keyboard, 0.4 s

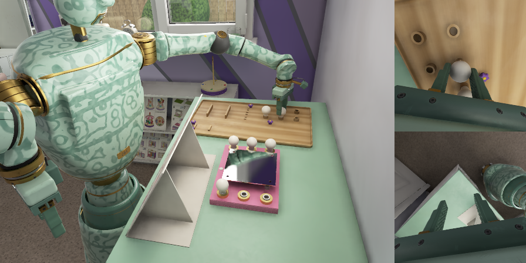R -305 418 370, 0 100 0, -72 0 69, 53. L 336 648 1149, 1 100 -2, -64 -1 -77, 38. Base. Camera 700, -4 54 84, 100 7 0

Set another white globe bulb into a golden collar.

L> a5 r65 s9 q3 x10
